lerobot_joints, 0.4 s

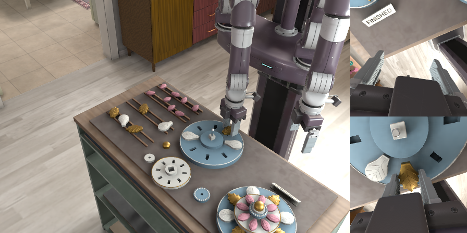R joints -45 46 24 95 0 15 57, 327 75 928, -1 -1 -100, -21 -98 1, 40. L joints 31 13 32 122 1 14 -67, 294 327 1040, 0 0 -100, -58 -81 0, 94. Torso joints 852. Base. Camera 1132 648 1834, -51 -56 -66, -74 67 0
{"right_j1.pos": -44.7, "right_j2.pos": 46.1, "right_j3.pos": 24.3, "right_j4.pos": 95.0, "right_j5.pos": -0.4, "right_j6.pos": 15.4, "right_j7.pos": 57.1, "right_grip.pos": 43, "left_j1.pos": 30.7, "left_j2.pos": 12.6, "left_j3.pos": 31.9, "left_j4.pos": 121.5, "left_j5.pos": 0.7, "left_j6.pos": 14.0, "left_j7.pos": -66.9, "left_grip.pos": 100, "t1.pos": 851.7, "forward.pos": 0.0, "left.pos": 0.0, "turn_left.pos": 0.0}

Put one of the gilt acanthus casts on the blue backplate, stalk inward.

{"right_j1.pos": -44.6, "right_j2.pos": 48.6, "right_j3.pos": 24.7, "right_j4.pos": 93.2, "right_j5.pos": -0.5, "right_j6.pos": 14.3, "right_j7.pos": 57.2, "right_grip.pos": 37, "left_j1.pos": 30.7, "left_j2.pos": 12.7, "left_j3.pos": 31.9, "left_j4.pos": 121.4, "left_j5.pos": 0.7, "left_j6.pos": 14.0, "left_j7.pos": -67.0, "left_grip.pos": 100, "t1.pos": 851.7, "forward.pos": -0.2, "left.pos": 0.1, "turn_left.pos": 0.0}
